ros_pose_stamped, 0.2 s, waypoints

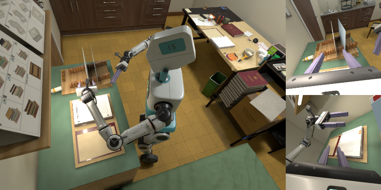R 408 -85 224, 36 87 -34, 42 -48 -77, 30. L 587 -30 234, 32 -81 -50, -93 -35 -3, 80. Base. Camera 243 693 1151, -6 -59 -80, -99 -5 12
right_pose: {position: {x: 0.4082, y: -0.0851, z: 0.2243}, orientation: {x: -0.814, y: -0.089, z: -0.275, w: 0.503}}
right_gripper: {position: 0.0299}
left_pose: {position: {x: 0.5871, y: -0.0304, z: 0.2340}, orientation: {x: 0.708, y: -0.498, z: 0.419, w: 0.274}}
left_gripper: {position: 0.0800}
base: {forward: 0.0000, left: 0.0000, turn_left: 0.000}

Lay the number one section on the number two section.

right_pose: {position: {x: 0.3879, y: -0.0824, z: 0.2657}, orientation: {x: -0.809, y: -0.202, z: -0.259, w: 0.488}}
left_pose: {position: {x: 0.6009, y: -0.0800, z: 0.2513}, orientation: {x: 0.702, y: -0.484, z: 0.435, w: 0.290}}
left_gripper: {position: 0.0720}
